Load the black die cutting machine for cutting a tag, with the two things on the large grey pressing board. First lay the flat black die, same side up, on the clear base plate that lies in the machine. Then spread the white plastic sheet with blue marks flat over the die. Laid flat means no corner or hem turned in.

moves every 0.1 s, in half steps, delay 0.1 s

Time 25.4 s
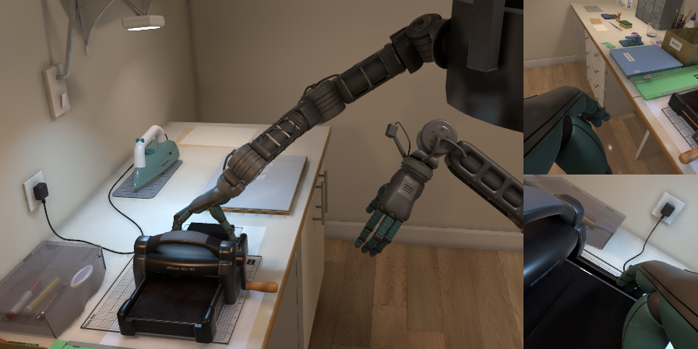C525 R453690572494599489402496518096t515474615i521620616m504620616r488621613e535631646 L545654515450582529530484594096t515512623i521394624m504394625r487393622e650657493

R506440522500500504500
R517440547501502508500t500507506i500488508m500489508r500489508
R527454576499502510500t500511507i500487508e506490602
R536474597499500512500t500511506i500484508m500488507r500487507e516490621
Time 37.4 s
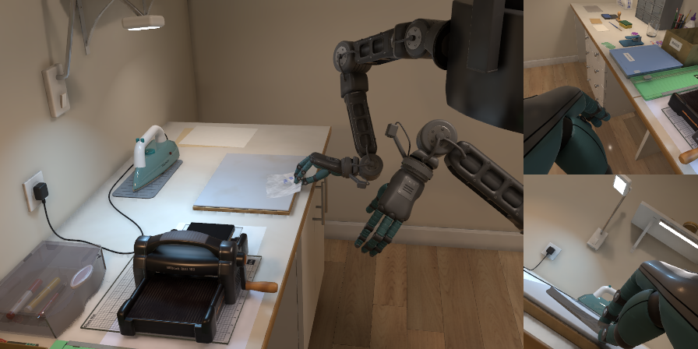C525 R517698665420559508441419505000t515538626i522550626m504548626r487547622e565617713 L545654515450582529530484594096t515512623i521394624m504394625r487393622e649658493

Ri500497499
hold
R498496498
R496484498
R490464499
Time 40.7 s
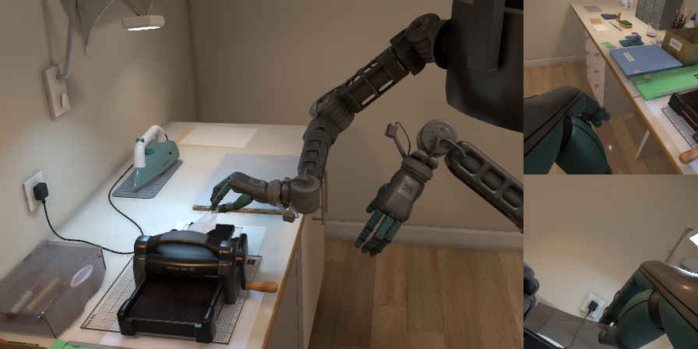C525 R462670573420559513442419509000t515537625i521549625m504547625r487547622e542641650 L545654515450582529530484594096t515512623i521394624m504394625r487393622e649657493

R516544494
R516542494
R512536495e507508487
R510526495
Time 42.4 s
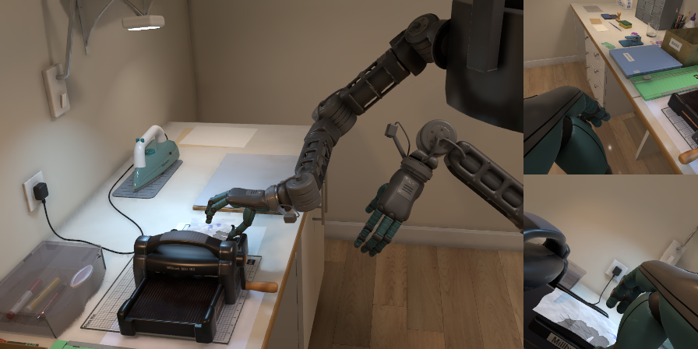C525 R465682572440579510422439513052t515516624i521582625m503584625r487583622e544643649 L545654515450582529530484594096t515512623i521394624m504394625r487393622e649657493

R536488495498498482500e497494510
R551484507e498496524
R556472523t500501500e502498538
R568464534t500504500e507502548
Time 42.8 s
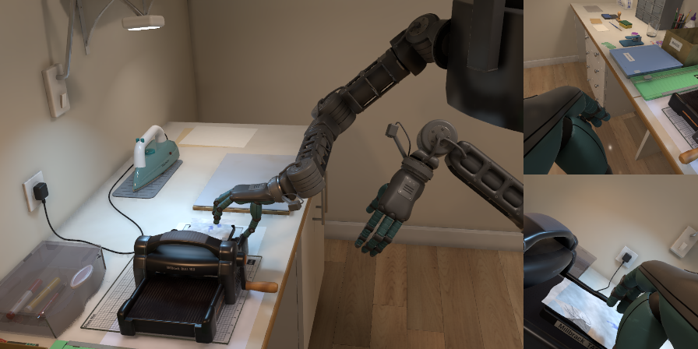C525 R471681571454588508413453514065t515505624i521584625m503585625r487585621e543642652 L545654514450582529530484594096t515512623i521394624m504394625r487393622e650657493

R576458539500502500500e507498552
R582456540
R582456540
R576460537
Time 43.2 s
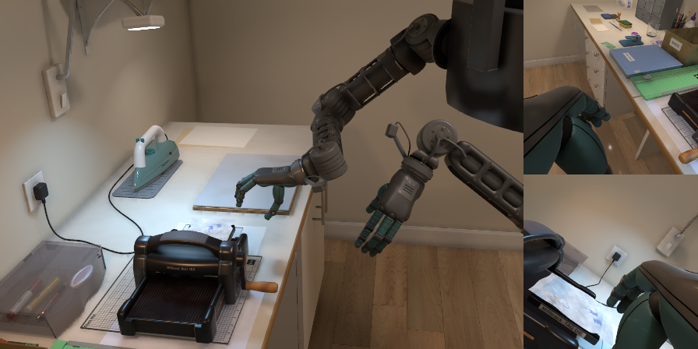C525 R487673578454588508413453514061t515508624i521584625m503585625r487585621e545642662 L545654515450582530530484594096t515512623i521394624m504394625r487393622e649657493

R565466532t500501500
R546476524
R530482515e499494514
R515492507
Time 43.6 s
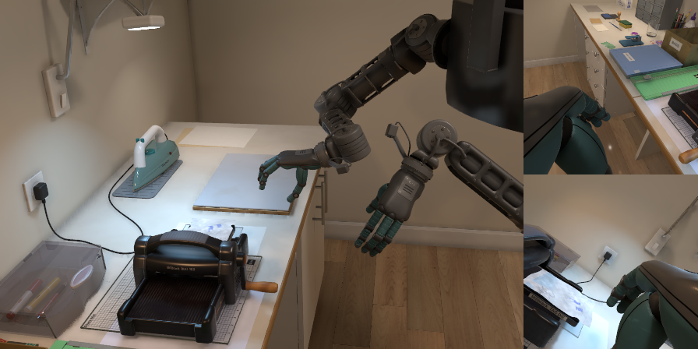C525 R500666585454588508413453514061t515509624i521584625m503585625r487585621e547642669 L545654515450582530530484594096t515512623i521394624m504394625r487393622e649657493

hold
hold
hold
hold
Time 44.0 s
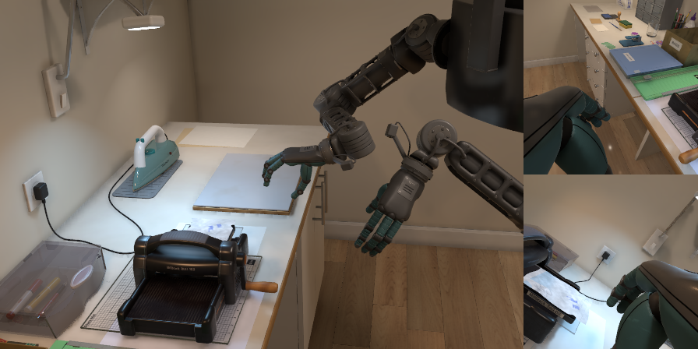C525 R502665586454588508413453514061t515509624i521584625m503585625r487585621e546642670 L545654515450582529530484594096t515512623i521394624m504394625r487393622e649657493

hold
hold
hold
hold
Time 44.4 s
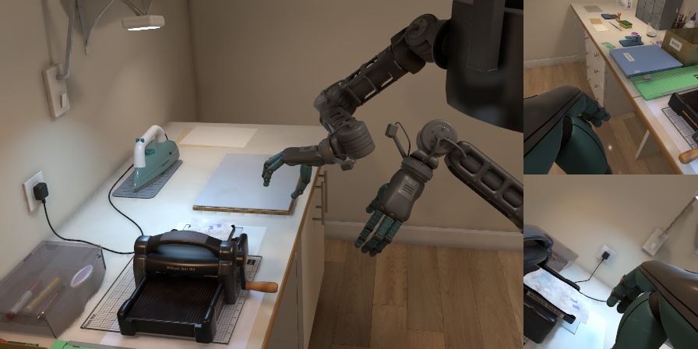C525 R502665586454588508413453514061t515509624i521584625m503585625r487585621e546642670 L545654515450582529530484594096t515512623i521394624m504394625r487393622e649657493

hold
hold
hold
hold
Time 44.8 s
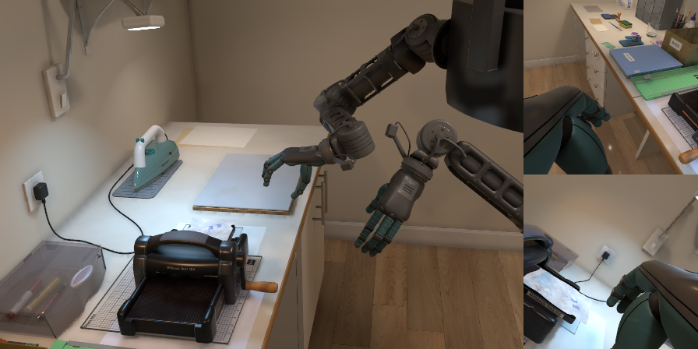C525 R502665586454588508413453514061t515509624i521584625m503585625r487585621e546642670 L545654515450582529530484594096t515512623i521394624m504394625r487393622e649657493

done
